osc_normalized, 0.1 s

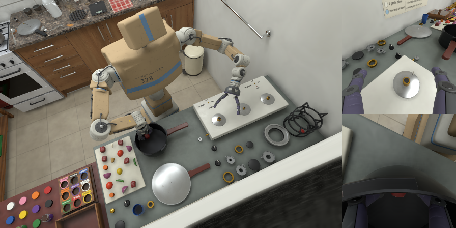R 267 -233 824, 0 0 -100, -20 98 0, 36, tips 0 -27 146, 0 26 147. L 472 272 985, 49 -69 -53, -82 -58 0, 126, tips 0 75 146, 0 -74 147. Base. Camera 779 -244 1970, -43 19 -88, 54 84 -8

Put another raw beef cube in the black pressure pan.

[0.001, -0.001, 0.012, 0.000, 0.000, 0.000, 0.40, 0.000, 0.000, 0.000, 0.000, 0.000, 0.000, 0.000, 0.000, 0.000, 0.000, 0.000, 0.000, -1.00, 0.000, 0.000, 0.000, 0.000, 0.000, 0.000, 0.000, 0.000, 0.000]
